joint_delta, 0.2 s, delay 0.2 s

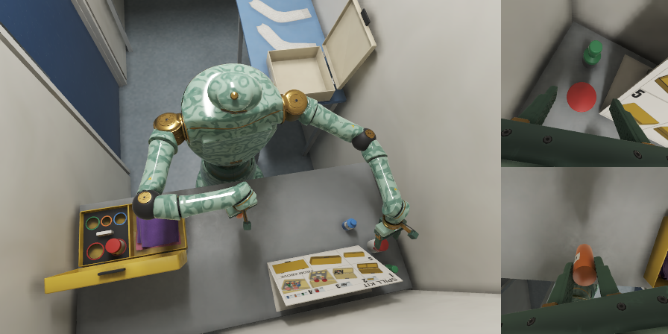R joints 116 24 -93 112 138 -107 108, 420 -55 205, 1 0 -100, 22 -97 0, 31. L joints 89 56 -72 64 93 -78 40, 673 500 137, 48 9 -87, 18 -98 -1, 81. Torso joints 259. Base. Camera 654 -155 1304, -34 16 -93, 26 96 7

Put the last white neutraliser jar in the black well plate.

R500500500500500500500470 L502490502479498502492500 B500500500
